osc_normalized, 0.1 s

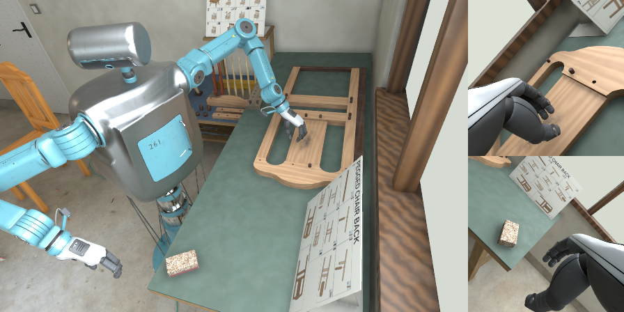R 292 -402 165, -1 0 -100, 91 42 0, 64, tips 15 7 124, 21 86 125, 5 86 125. L 385 461 82, 1 0 -100, -98 -19 -1, 20, tips 16 -29 125, 23 -64 126, 6 -64 125. Base. Camera 910 -436 896, -54 53 -65, 77 63 -13

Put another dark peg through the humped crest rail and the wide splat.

[0.000, 0.000, 0.000, 0.000, 0.000, 0.000, -0.34, 0.000, 0.000, 0.000, 0.000, 0.000, 0.000, 0.000, 0.000, 0.000, -0.120, 0.065, 0.002, 0.005, 0.002, -0.038, 0.58, 0.000, 0.000, 0.000, 0.000, 0.000, 0.000, 0.000, 0.000, 0.000, 0.000, 0.000, 0.000]
